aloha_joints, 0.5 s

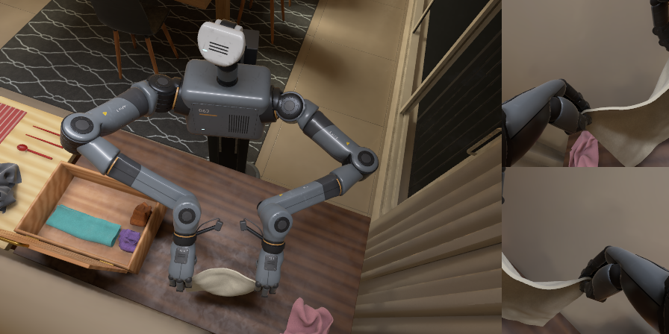R joints 101 59 -100 115 43 -65 100, 643 -58 1104, 28 -2 -96, 96 -5 28, 0, tips 16 43 121, 24 54 124, 6 55 124, -13 49 121. L joints 61 68 -58 119 39 -68 71, 639 154 1100, 25 -1 -97, -97 3 -25, 0, tips 17 -42 122, 24 -56 125, 6 -56 125, -13 -49 121. Torso joints 683. Base. Camera 752 59 2074, -45 4 -89, -6 100 8
[1.059, 1.195, -1.016, 2.085, 0.675, -1.185, 1.231, 0.00, 0.017, -0.042, 0.122, 0.024, -0.056, 0.125, 0.006, -0.056, 0.125, -0.013, -0.049, 0.121, 1.765, 1.025, -1.753, 2.015, 0.750, -1.131, 1.744, 0.00, 0.016, 0.043, 0.121, 0.024, 0.054, 0.124, 0.006, 0.055, 0.124, -0.013, 0.049, 0.121, 0.683, 0.000, 0.000, 0.000]

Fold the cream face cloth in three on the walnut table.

[0.919, 1.226, -1.052, 2.149, 0.487, -1.119, 1.325, 0.00, 0.021, -0.068, 0.109, 0.022, -0.037, 0.117, 0.006, -0.046, 0.120, -0.013, -0.049, 0.121, 1.674, 1.054, -1.813, 2.079, 0.573, -1.082, 1.816, 0.00, 0.021, 0.068, 0.109, 0.023, 0.037, 0.116, 0.006, 0.045, 0.120, -0.013, 0.049, 0.121, 0.683, 0.000, 0.000, 0.000]
